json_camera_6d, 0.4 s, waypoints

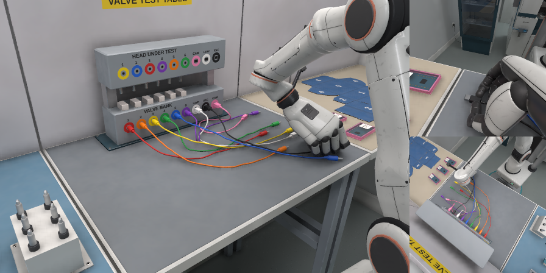R 367 33 972, 40 64 66, 59 37 -72, 0, tips 26 49 154, 26 80 156, 9 61 100, -14 57 90, -30 56 80. Base. Camera 1312, 1 -89 -45
{"arm": {"position": [0.367, 0.033, 0.972], "rotation": [0.703, -0.671, 0.235, 0.591, 0.368, -0.718], "gripper": 0.000, "thumb": [0.026, 0.049, 0.154], "index": [0.026, 0.080, 0.156], "middle": [0.009, 0.061, 0.100], "ring": [-0.014, 0.057, 0.090], "little": [-0.030, 0.056, 0.080]}, "base": [0.000, 0.000, 0.000]}

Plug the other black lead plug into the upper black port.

{"arm": {"position": [0.368, 0.018, 0.963], "rotation": [0.703, -0.672, 0.235, 0.591, 0.367, -0.718], "gripper": 0.000, "thumb": [0.025, 0.054, 0.153], "index": [0.027, 0.075, 0.154], "middle": [0.009, 0.062, 0.093], "ring": [-0.014, 0.058, 0.083], "little": [-0.030, 0.058, 0.075]}, "base": [0.000, 0.000, 0.000]}
